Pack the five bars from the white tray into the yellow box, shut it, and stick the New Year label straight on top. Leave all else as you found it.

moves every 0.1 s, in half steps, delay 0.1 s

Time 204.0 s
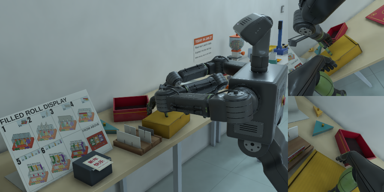C520 R508672631501599488418508556096t515489623i521603625m504606625r488607622l472603603e598613655 L557660602494600505581508442071t515496624i521411626m504410625r488410621l473408608e515618544

hold
hold
Rt500503501
hold
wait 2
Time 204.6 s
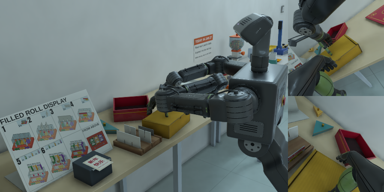C520 R509672631501599488418508556096t515490623i521606624m504606625r488607622l472603603e598613655 L557660602494600505581508442071t515496624i521411626m504410625r488410621l473408608e515618544

Rt500504501
hold
hold
Rt500503501
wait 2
Rt500503500
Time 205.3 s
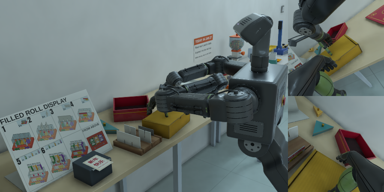C520 R508672631501599488418508556096t515490623i521606624m504606625r488607622l472603603e598613655 L557660602494600505581508442071t515496624i521411626m504410625r488410621l473408608e515618544

hold
hold
hold
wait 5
R501494498 L483494490501500503500t500495500i500504500m500505500r500505500l500505501e487480489
